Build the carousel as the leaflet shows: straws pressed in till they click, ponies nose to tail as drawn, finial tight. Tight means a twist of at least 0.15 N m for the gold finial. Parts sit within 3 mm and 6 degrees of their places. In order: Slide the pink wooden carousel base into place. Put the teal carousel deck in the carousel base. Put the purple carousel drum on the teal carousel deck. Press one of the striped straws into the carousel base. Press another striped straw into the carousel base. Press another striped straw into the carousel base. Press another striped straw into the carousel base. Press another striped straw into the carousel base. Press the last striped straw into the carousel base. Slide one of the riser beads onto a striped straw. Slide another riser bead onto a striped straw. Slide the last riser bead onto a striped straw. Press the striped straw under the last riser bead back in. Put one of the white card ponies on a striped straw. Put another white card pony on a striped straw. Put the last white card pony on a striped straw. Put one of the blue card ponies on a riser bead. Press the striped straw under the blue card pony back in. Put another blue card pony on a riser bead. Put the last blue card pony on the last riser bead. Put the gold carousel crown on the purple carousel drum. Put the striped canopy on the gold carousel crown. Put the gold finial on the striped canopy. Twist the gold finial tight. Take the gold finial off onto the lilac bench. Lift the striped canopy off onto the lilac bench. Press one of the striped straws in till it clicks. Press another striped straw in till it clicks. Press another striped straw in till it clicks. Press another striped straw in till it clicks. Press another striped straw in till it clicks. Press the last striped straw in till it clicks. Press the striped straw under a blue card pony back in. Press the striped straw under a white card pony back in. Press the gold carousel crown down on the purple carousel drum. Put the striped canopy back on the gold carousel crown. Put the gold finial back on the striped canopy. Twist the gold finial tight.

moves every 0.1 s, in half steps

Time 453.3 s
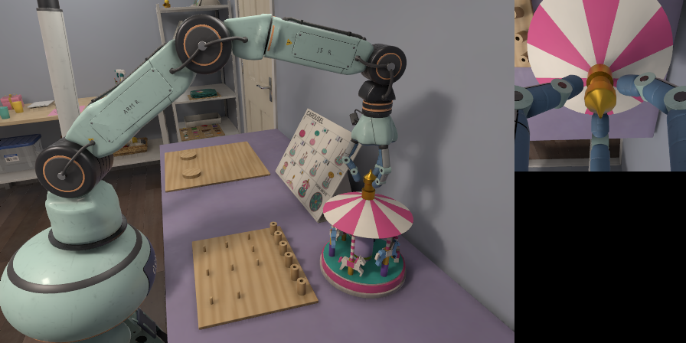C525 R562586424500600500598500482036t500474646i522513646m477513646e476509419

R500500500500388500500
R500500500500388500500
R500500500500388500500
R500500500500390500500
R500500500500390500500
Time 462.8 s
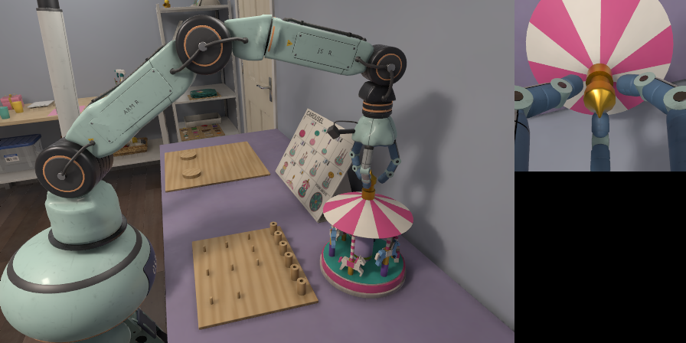C525 R562586424500600500541500591037t500474647i523513646m477513647e476509419

R500500500500380500500
R500500500500380500500
R500500500500382500500
R500500500500380500500
R500500500500380500500
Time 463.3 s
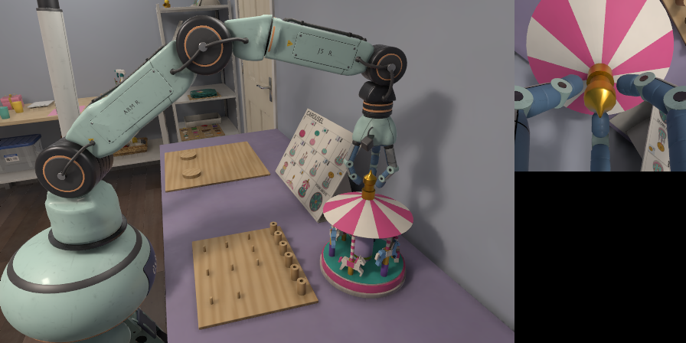C525 R562586424500600500436500577037t500474647i523513646m477513647e476509419

R500500500500380500500
R500500500500380500500
R500500500500406500500
R500500500500456500500
hold
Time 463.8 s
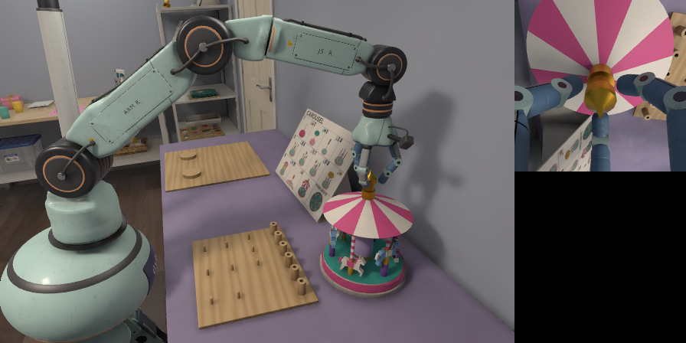C525 R562586424500600500401500512037t500474647i523513646m477513647e477510419

hold
Rt500505500i496498500m504497500
hold
Rt500505500m504497500
Rt500505500i496498500m505497500
Rt500501500i496498500m505498500
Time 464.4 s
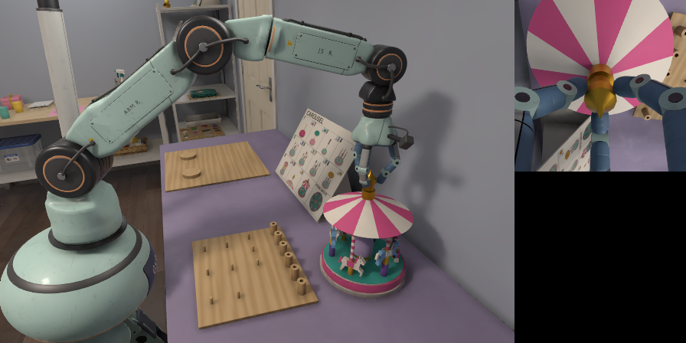C525 R562586424500600500401500512027t500479647i519511647m481510647e477509419

Ri499500500m501500500
Rt500504498i495497497m505497497
Rt500508496i491495495m509495495
Rt500509496m510494495
Rt500508497i491495496
hold
R500500500500504500500
R500500500500516500500
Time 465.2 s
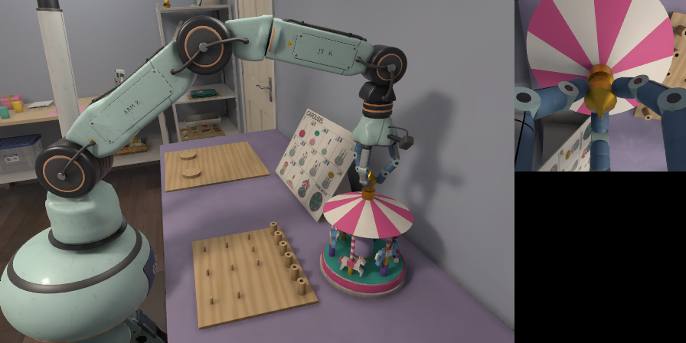C525 R562586424500600500401500513025t500480646i518510646m483510646e477510419

R500500500500554500500
R500500500500590500500
R500500500500608500500
R500500500500612500500
R498500501500612500500
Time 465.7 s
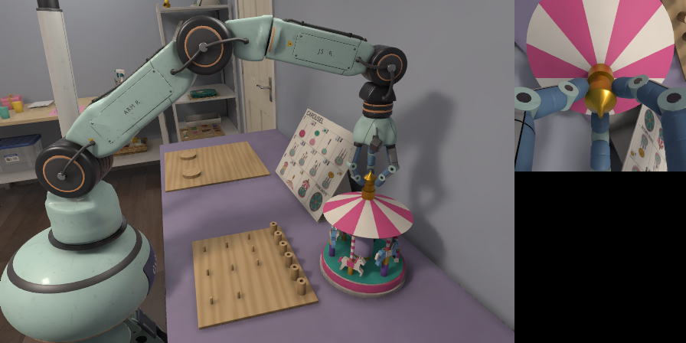C525 R562586424500600500439500579025t500480646i518510646m483510646e477509419

R498500501500612500500
R500500500500610500500
R500500500498610501500
R500500500498610501500
R500500500500612500500
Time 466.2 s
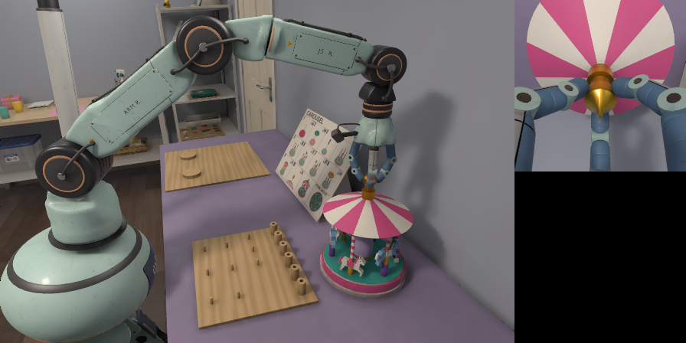C525 R562586424500600500537500593025t500480646i518510646m483510646e477510419

R498500501500612500500
R498500501500610500500
R501500502500610500500
R500500500500612500500
R500500500500610500500
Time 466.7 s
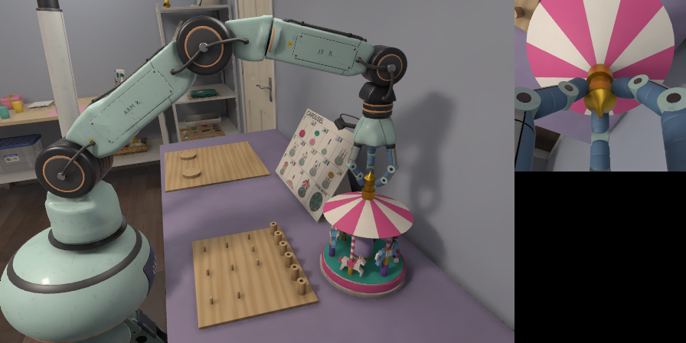C525 R562586423500600500599500514025t500480646i518510646m483510646e477510419

R501500502500610500500
R501500502500612500500
R500500500500610500500
R500500500500610500500
R501500502500612500500
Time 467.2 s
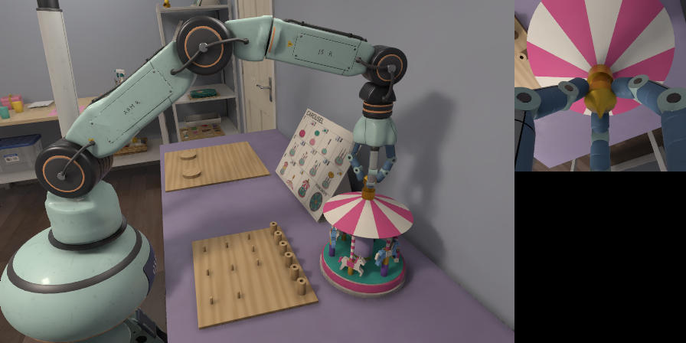C525 R562586424500600500564501423025t500480646i518510646m483510646e477510419

R501500502500612500500
R500500500498610501500
R500500500498612501500
R500500500499610498500
R500500500499612498500
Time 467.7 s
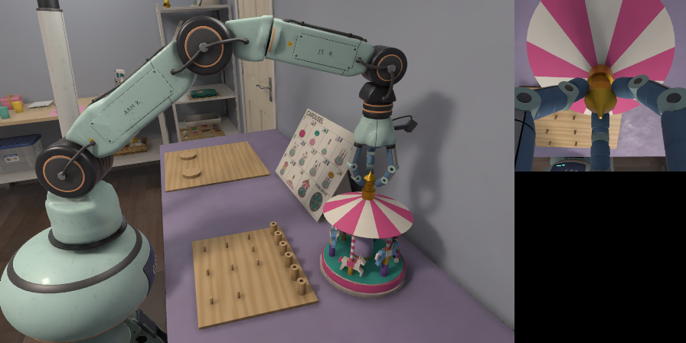C525 R562586424500600500465500406025t500480646i518510646m483510646e476509419

R500500500500610500500
R500500500500612500500
R500500500500606500500m508493495
R500500500500576500500
R500500500500542500500
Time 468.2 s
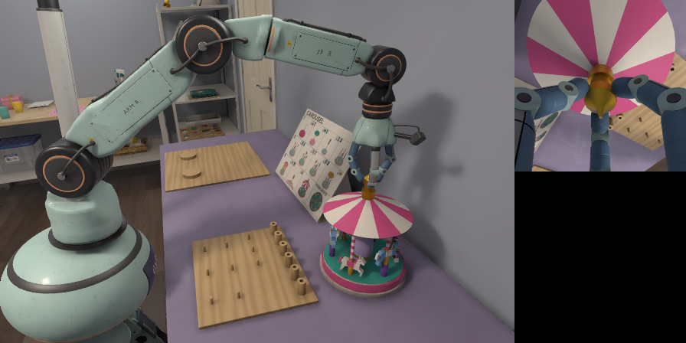C525 R562587424500600500404500472025t500480646i518510646m482510646e476509419

R500500500500518500500
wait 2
Rt500505498i494496497m506495497
Rt500502499i498499499m502498499
Rt500499500i501501500m499501500
Rt500497500i503502500m497502500
Rt500496500i504502500m496502500
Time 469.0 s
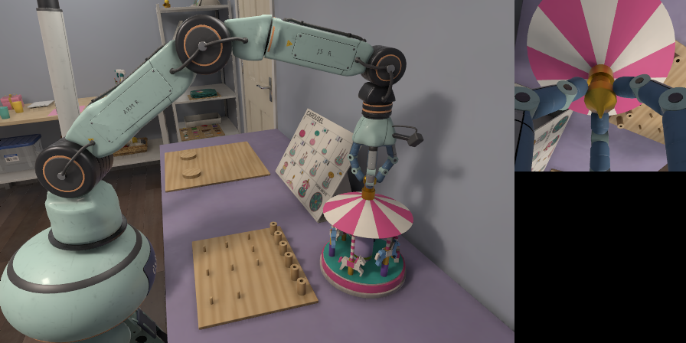C525 R562586424500600500402500480028t500478647i519511646m481511646e476509419

hold
Rt500497500i502501500m498501500
Rm499501500
R500500500500496500500m499501500
R500498500500482500500
